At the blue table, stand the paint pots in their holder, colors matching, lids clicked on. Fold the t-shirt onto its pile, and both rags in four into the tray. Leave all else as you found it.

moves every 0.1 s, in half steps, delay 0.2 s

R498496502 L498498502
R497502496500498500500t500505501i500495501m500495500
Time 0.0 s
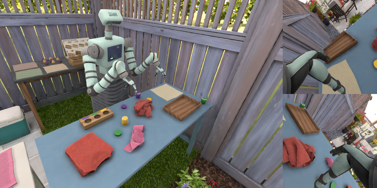C532 R486638478500600500583500445081t513490603i518589604m503590605e413643483 L550643556500600500417500555081t513510603i518411604m503410605e488650597

R493510485500494500500
R488526467500488500500i500495501m500495500
R483542448500482500500t500505500i500496500m500495500
R477552435500476498500t500505501i500497501m500499500
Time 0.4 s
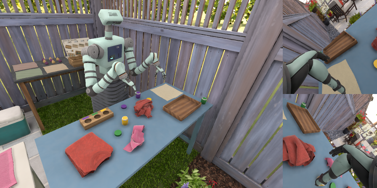C532 R485640475500600500585501447078t513494604i518584605m503585605e411644482 L550643556500600500417500555081t513510603i518411604m503410605e488650597

R476554429498474498500t500513501i500492501m500496500
R478558429498474500500t500503500i500499500m500499500e456502503
R479562435500474500500t500508500i500495500m500496500
R483564448500478498500t500494499i500503499m500499500
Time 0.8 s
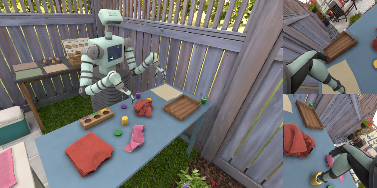C532 R481652460500600500593500463065t513502605i518578606m503582605e398644482 L550643556500600500417500555081t513510603i518411604m503410605e488650597

R488564464498488498500
R493562483498494500500m500501500
R495560495498498500500
R498558500i500501500e503518528
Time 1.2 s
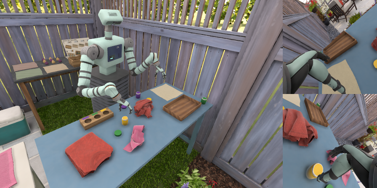C532 R477667450500600501597500476068t513500605i518580606m503580605e392645483 L550643556500600500417500555081t513510603i518411604m503410605e488650597

R501558504
R501546504
R498528502
R498514502
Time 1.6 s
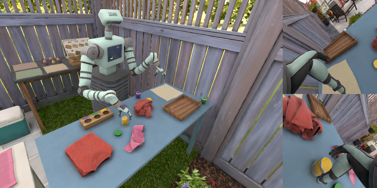C532 R477680449500600500597500476070t513498604i518581605m503581605e392648489 L550643556500600500417500555081t513510603i518411604m503410605e488650597

hold
hold
hold
hold
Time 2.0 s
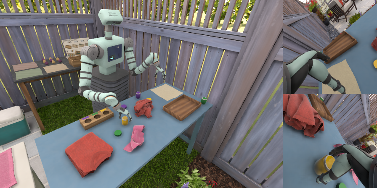C532 R477684449500600500597500476070t513498604i518581605m503581605e392649490 L550643556500600500417500555081t513510603i518411604m503410605e488650597

hold
R501492504
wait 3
Rt500506500i500496500m500495500
hold
Ri500496500m500495500
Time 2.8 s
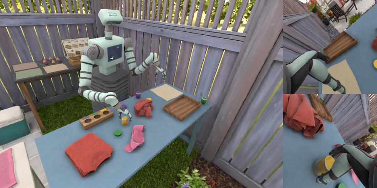C532 R477683450500600500597500476070t513498604i518581605m503581605e392649490 L550643556500600500417500555081t513510603i518411604m503410605e488650597

Rt500505500i500496500m500495500
Rt500505500i500496500m500495500
Rt500505500i500496500m500495500
Rt500505500i500495500m500495500
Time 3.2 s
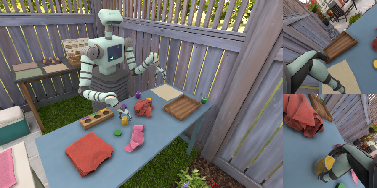C532 R477683449500600500597500476057t513505604i518575605m504574605e392649490 L550643556500600500417500555081t513510603i518411604m503410605e488650597

Rt500505500i500495500m500495500
Rt500505500i500495500m500495500
Rt500504500i500495500m500495500
Rt500499500i500495500m499500500
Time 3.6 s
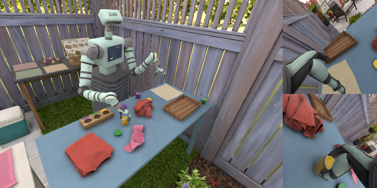C532 R477683449500600500597500476046t513510604i518570605m504568605e392649490 L550643556500600500417500555081t513510603i518411604m503410605e488650597

Ri500495500
Rt500506500i500498500m500498500
Rt501514499i500495499m501495499
Rt501520497i500492498m501494498
Rt501517497i500491498
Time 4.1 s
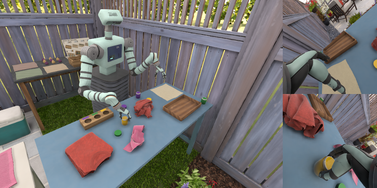C532 R477683449500600500597500476045t513509604i518566606m503567605e392649490 L550643556500600500417500555081t513510603i518411604m503410605e488650597

Rt501517497i499489499m500492499
Ri499489499m500492499
hold
hold
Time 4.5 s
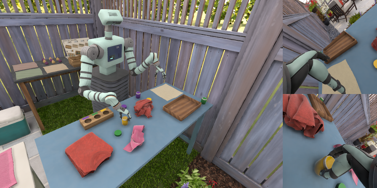C532 R477683449500600500597500476041t513513604i518566605m503567605e392649490 L550643556500600500417500555081t513510603i518411604m503410605e488650597

R498488502
R498476502
R500458502
R498442502
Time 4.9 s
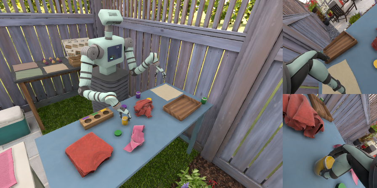C532 R477682450500600500597500476041t513512604i518566605m503567605e392649490 L550643556500600500417500555081t513510603i518411604m503410605e488650597

R493434505
R484438511e492490487
R463454520
R444470528
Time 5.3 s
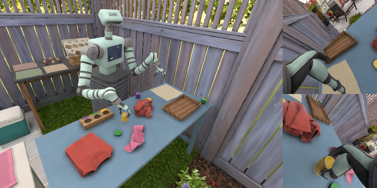C532 R476672450500600500597500476041t513512605i518566605m503566605e391646486 L550643556500600500417500555081t513510603i518411604m503410605e488650597

R435484533
R431494534
R431498534e437500537
R431498534
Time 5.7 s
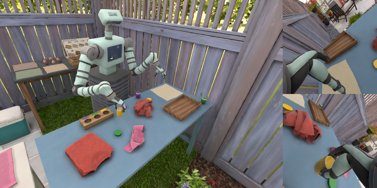C532 R466665455500600500597500476041t513512605i518566605m503567605e381645488 L550643556500600500417500555081t513510603i518411604m503410605e488650597

R431498534
R431498534 L500496502
R433500534e442488550
R437504533e450490555
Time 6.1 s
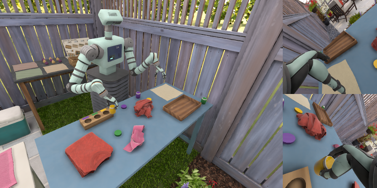C532 R451665462500600500597500476041t513512605i518566605m503567605e366644497 L550643556500600500417500555081t513510603i518411604m503410605e488650597

R455516524
R478526512
R493522505
R498514502
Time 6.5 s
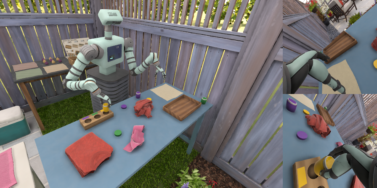C532 R438667468501600500597499476041t513512605i518566605m503566605e355642509 L550643556500600500417500555081t513510603i518411604m503410605e488650597

hold
R500498502
hold
hold
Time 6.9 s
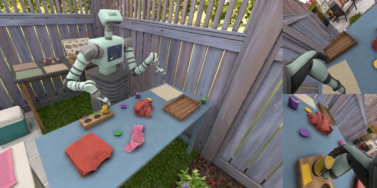C532 R437671468500600500597500476041t513512605i518566605m503566605e355643511 L551643555500600500417500555081t513510603i518411604m503410605e488650597

R500498502
R500502502
R500506502
R500508502
R501510504
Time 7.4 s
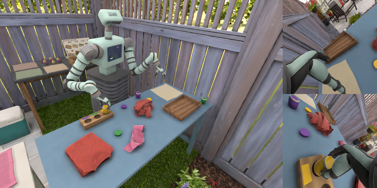C532 R437672468500600500597500476041t513512605i518566605m503566605e355643511 L550643555500600500417500555081t513510603i518411604m503410605e488650597

R499512504
R498514502
R500512502498500500500
R500506502
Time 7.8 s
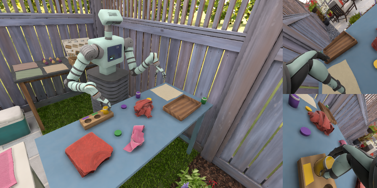C532 R437675468500600500597500476041t513512604i518566605m503566605e356644513 L550643556500600500417500555081t513510603i518411604m503410605e488650597

R498502502
hold
hold
Rt500513498i500492499m500495499
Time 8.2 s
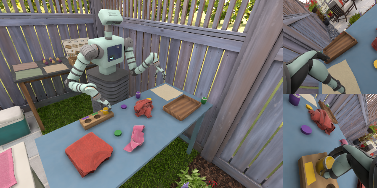C532 R437678468500600500597500476041t513512604i518566605m503566605e356645514 L550643556500600500417500555081t513510603i518411604m503410605e488650597

Rt500504500i500497500m500498500
Rt500499500i500501500m500501500
Rt500499500m500501500
Rt500498500i500502500m500502500
Rt500498500i500502500m500503500
Rt500495500i500506500m500506500
Rt500490500i500511500m500510500
Ri500509500
